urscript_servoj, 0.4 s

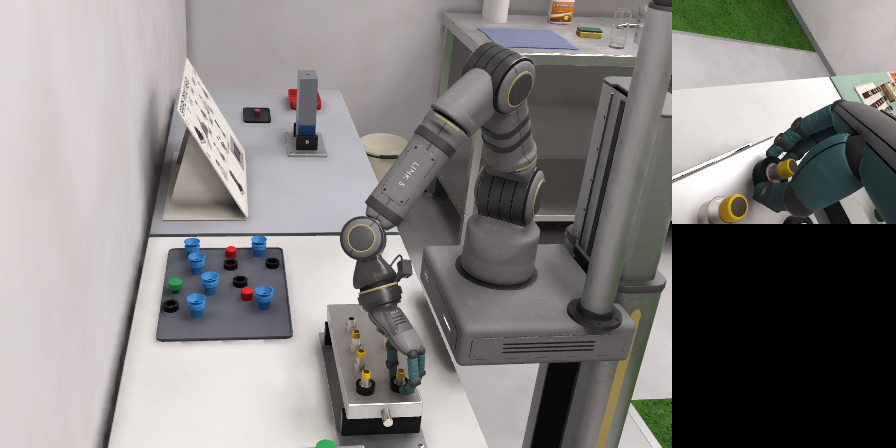R joints -54 23 -21 119 -118 -53 54, 294 288 92, 0 0 -100, -42 91 0, 22, tips 13 21 104, 21 54 106, 5 56 106. Torso joints 547. Base. Camera 546 1198 812, -14 -88 -45, -99 13 5
servoj([-0.9353, 0.3992, -0.3729, 2.0821, -2.0572, -0.9184, 0.9393])
rq_move(186)
set_thumb([0.013, 0.021, 0.104])
set_index([0.021, 0.054, 0.106])
set_middle([0.005, 0.056, 0.106])
set_torso([0.547])
set_base([0.000, 0.000, 0.0000])

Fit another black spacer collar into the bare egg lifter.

servoj([-0.9436, 0.3699, -0.3810, 2.0837, -2.0822, -0.9251, 0.9735])
rq_move(160)
set_thumb([0.013, 0.015, 0.105])
set_index([0.021, 0.062, 0.106])
set_middle([0.005, 0.062, 0.106])
